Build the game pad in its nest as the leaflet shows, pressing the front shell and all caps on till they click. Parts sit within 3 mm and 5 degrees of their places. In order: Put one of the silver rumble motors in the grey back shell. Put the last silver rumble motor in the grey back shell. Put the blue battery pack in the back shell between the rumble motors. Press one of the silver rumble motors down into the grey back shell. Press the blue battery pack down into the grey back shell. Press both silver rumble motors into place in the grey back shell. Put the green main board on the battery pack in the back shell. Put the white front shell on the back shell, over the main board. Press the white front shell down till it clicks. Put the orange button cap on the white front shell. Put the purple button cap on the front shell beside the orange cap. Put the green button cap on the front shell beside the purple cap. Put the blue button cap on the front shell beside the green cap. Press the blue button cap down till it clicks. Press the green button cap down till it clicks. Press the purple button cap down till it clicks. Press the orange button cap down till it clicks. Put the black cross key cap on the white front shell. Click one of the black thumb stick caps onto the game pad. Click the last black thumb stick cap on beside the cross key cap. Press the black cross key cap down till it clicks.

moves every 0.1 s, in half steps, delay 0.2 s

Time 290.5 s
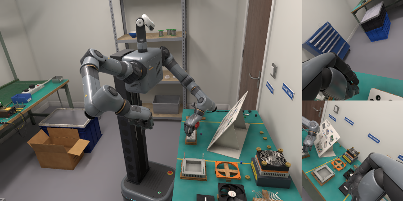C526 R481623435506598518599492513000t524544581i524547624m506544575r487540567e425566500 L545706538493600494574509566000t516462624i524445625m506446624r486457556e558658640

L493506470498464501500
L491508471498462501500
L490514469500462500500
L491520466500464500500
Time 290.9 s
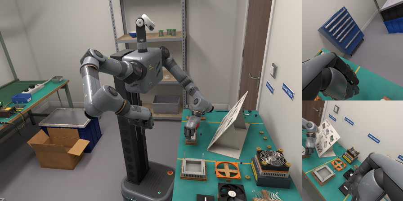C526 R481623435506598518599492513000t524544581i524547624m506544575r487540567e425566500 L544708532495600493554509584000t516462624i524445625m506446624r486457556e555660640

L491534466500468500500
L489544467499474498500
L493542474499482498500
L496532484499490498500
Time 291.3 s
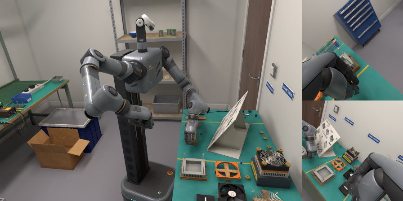C526 R481623435506598518599492513000t524544581i524547624m506544575r487540567e425566500 L541715523497600492529508595000t516462624i524445625m506446624r486457556e551662636

L499518494
hold
hold
hold
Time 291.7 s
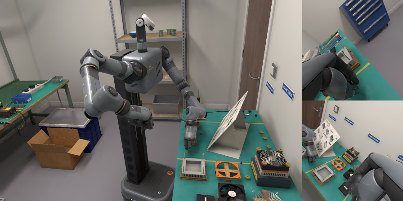C526 R481623435506598518599492513000t524544581i524547624m506544575r487540567e425566500 L541719521498600492524508597000t516462624i524445625m506446624r486457556e549663634

L500512500
L500524500
L498526501
L500520500
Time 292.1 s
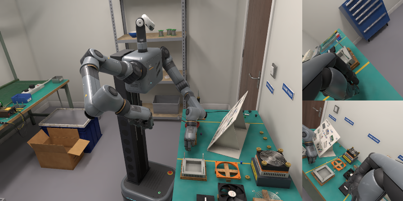C526 R481623435506598518599492513000t524544581i524547624m506544575r487540567e425566500 L541722521498600492525508597000t516462624i524445625m506446624r486457556e548663634

L500512500
hold
hold
hold
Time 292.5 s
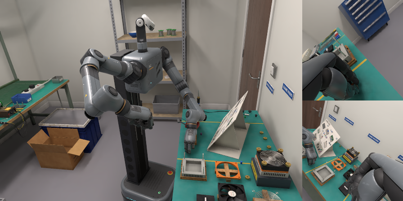C526 R481623435506598518599492513000t524544581i524547624m506544575r487540567e425566500 L541725521498600492525509597000t516462624i524445625m506446624r486457556e547664633

L500502500
hold
L500502500
hold
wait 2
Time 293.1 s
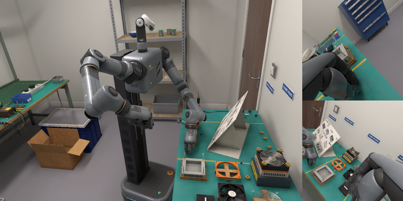C526 R481623435506598518599492513000t524544581i524547624m506544575r487540567e425566500 L541725521498600492525508597000t516462624i524445625m506446624r486457556e547664633

L500502500
hold
L500502500
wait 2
L501504502
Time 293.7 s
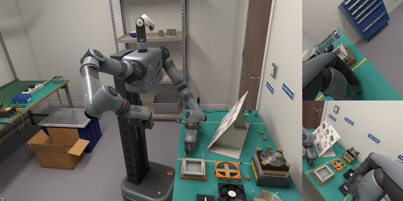C526 R481623435506598518599492513000t524544581i524547624m506544575r487540567e425566500 L541726521498600492525509597000t516462624i524445625m506446624r486457556e547664633

hold
L500506500
hold
hold
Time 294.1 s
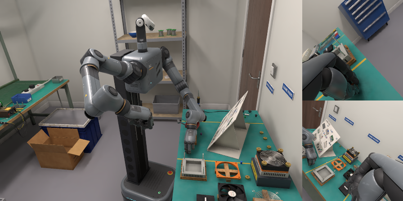C526 R481623435506598518599492513000t524544581i524547624m506544575r487540567e425566500 L541726521498600491525509597000t516462624i524446625m506446624r486457556e546664633

hold
Li500505498
Lt501495498i500501499m500501499r500501502
Lt501504499i501494500m500494500r500502506
L501504502t501510500i501489500m500489500r500502506
Lt500511500i501489500m500489500r500501505
Lt500510501m500492501r500501505
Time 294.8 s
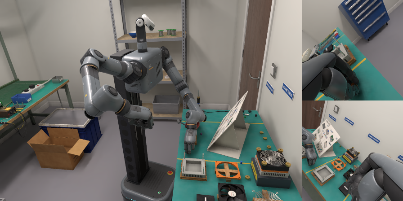C526 R481623435506598518599492513000t524544581i524547624m506544575r487540567e425566500 L541726521498600492525509597011t517466623i525438625m506438624r487459562e546664633

Lt499509501i500497500m500497500
Lr500500503
L501500502t500507501
L501486502t500506501
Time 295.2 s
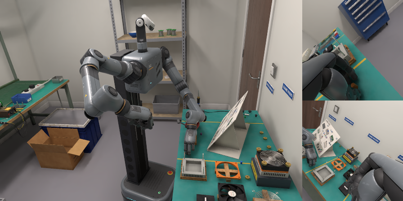C526 R481623435506598518599492513000t524544581i523547624m506544575r487540567e425566500 L541726521498600492525509597022t517472623i525433625m506433624r487460566e546664633

L501470502
L503466505t500499500
L507474512t500496500
hold
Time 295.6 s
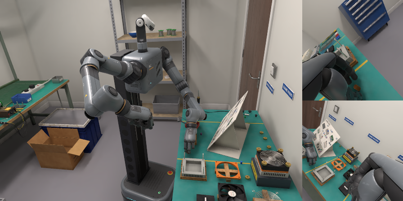C526 R481623435506598518599492513000t524544581i524547624m506544575r487540567e425566500 L541721522498600492525508597026t517476624i525433625m506433624r487459567e548664635

L502496504
hold
hold
L499512494
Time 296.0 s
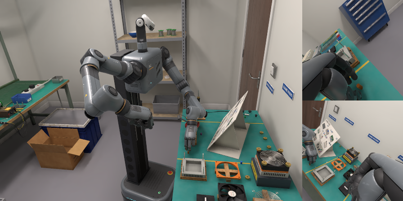C526 R481623435506598518599492513000t524544581i524547624m506544575r487540567e425566500 L542720523498600492525508597023t517473624i525433625m506433624r487459567e549663636

L496524489
L495528491
L497524495
L499520498
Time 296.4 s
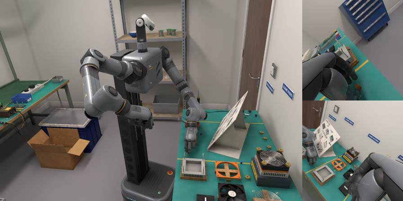C526 R481623435506598518599492513000t524544581i524547624m506544575r487540567e425566500 L541724521498600492525508597023t517473624i525433625m506433624r487459567e547664634

L500516500
hold
L501510502
hold
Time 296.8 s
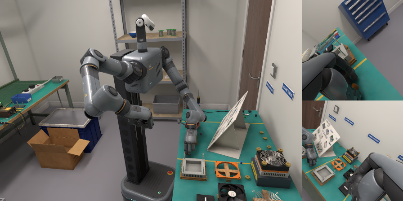C526 R481623436506598518599492513000t524544581i524547624m506544575r487540567e425566500 L541726521498600492525509597023t517473624i525433625m506433624r487459567e546664633

hold
L499504503t500495500i500505500m500504500
L498498505
L499496503t500495500m500504500
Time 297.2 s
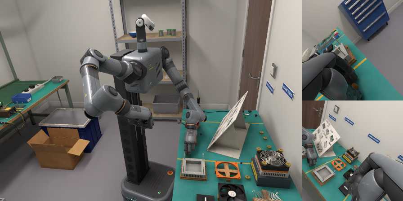C526 R481623435506598518599492513000t524544581i524547624m506544575r487540567e425566500 L541726521498600492525508597019t516471624i525436625m506435624r487459567e546664633

Lt500495500i500505500m500504500
Lt500495500i500505500m500504500
Lt500495500i500505500m500504500
Lt500495500i500505500m500504500
